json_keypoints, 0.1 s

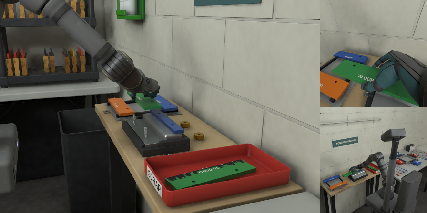R 544 99 92, 2 72 -70, 100 -3 0, 31, tips 12 9 105, 12 66 105, 5 38 52. Base. Camera 245 -834 342, 34 90 -27, 94 -35 0
{"arm": {"points": [541.1, 13.0, 175.3, 518.4, 99.8, 91.6, 569.0, 98.5, 91.8], "thumb": [12.4, 8.7, 104.6], "index": [12.3, 65.7, 105.2], "middle": [5.4, 38.0, 52.4]}, "base": [0.0, 0.0, 0.000]}

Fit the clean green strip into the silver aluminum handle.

{"arm": {"points": [521.4, -54.1, 175.0, 505.8, 32.4, 91.4, 541.1, 31.6, 91.4], "thumb": [13.7, 26.5, 102.5], "index": [14.1, 48.8, 102.3], "middle": [5.4, 38.0, 52.3]}, "base": [-0.1, 0.1, 0.000]}
